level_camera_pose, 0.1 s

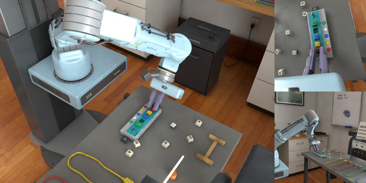R 46 670 639, -39 74 -55, -81 0 58, 11. Camera 1529, 0 69 72, 100 0 0
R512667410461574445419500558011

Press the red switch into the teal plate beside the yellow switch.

R512667410461575446419500558026
